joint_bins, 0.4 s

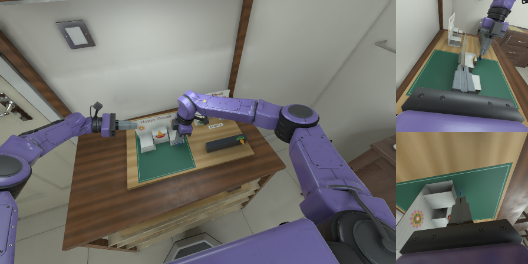R joints 83 28 86 81 72 80 116, 558 -44 86, 2 28 -96, -100 -4 -3, 1. L joints 92 23 36 44 57 -87 87, 648 137 133, 3 -94 -34, -100 -3 0, 0. Torso joints 757. Base. Head -15 51. Camera 123 -19 667, 61 -16 -78, -26 -97 0

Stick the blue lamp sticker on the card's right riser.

127 126 128 123 129 127 126 0 128 128 128 127 128 128 128 0 128 128 128 128 128 128
